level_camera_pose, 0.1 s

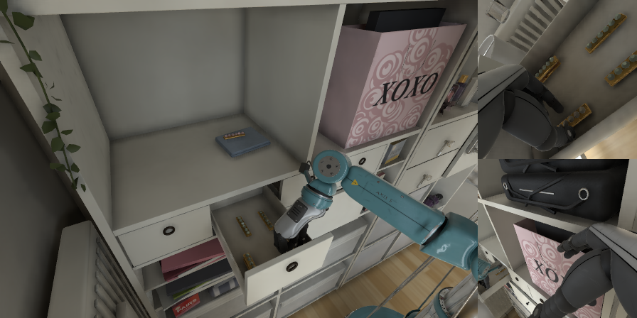R 623 40 601, -52 68 -52, -73 -3 68, 96, tips 15 -12 123, 21 106 124, 4 106 125. L 126 499 319, 17 98 -6, 86 -12 50, 13, tips 15 -27 124, 15 -67 125, 6 -44 74. Camera 1580, 0 60 80, 100 0 0
R656510400448568448427497568096t500500500i500500500m500500500 L531625330517598494586488550013t500500500i500500500m500500500

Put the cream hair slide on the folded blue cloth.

L531626330514599492586492550013
